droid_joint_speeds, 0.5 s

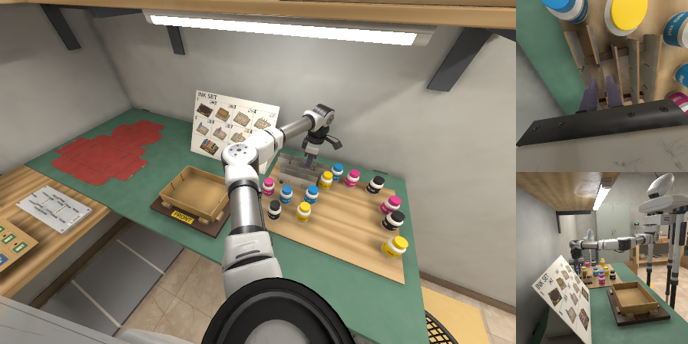R joints -29 88 89 69 92 91 60, 871 -57 76, -1 0 -100, -99 17 1, 17. Torso joints 630. Base. Head 14 46. Camera 249 19 623, 68 17 -72, 24 -97 0

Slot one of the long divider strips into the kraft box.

[0.00, -0.06, 0.05, -0.02, 0.04, -0.07, 0.01, 0.85, 0.000, 0.000, 0.000, 0.000, 0.00, 0.00]
